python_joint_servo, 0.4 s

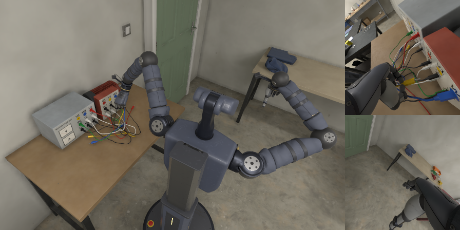R joints 118 47 -78 106 -94 97 -122, 505 -186 397, 0 0 -100, 100 0 0, 96, tips 15 -12 123, 21 106 124, 4 106 125, -13 107 122, -28 104 102. L joints 148 31 125 98 -17 52 -43, 234 644 135, 19 11 -98, 98 5 20, 0, tips 17 -37 106, 19 -53 108, 6 -46 62, -10 -43 55, -22 -42 50. Torso joints 658. Base. Camera -583 -149 1107, 66 32 -68, 49 -87 7
right.servo_j([2.066, 0.818, -1.367, 1.849, -1.643, 1.689, -2.125])
right.gripper.move(0.096)
right.move_thumb(0.015, -0.012, 0.123)
right.move_index(0.021, 0.106, 0.124)
right.move_middle(0.004, 0.106, 0.125)
right.move_ring(-0.013, 0.107, 0.122)
right.move_little(-0.028, 0.104, 0.102)
left.servo_j([2.580, 0.536, 2.186, 1.705, -0.295, 0.900, -0.757])
left.gripper.move(0.000)
left.move_thumb(0.017, -0.037, 0.106)
left.move_index(0.019, -0.053, 0.108)
left.move_middle(0.006, -0.046, 0.062)
left.move_ring(-0.010, -0.043, 0.055)
left.move_little(-0.022, -0.042, 0.050)
torso.move(0.658)
base.move(0.000, 0.000, 0.000)

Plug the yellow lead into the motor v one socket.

left.servo_j([2.531, 0.567, 2.177, 1.623, -0.299, 0.877, -0.750])
left.move_thumb(0.019, -0.048, 0.100)
left.move_index(0.021, -0.042, 0.101)
left.move_ring(-0.011, -0.043, 0.055)
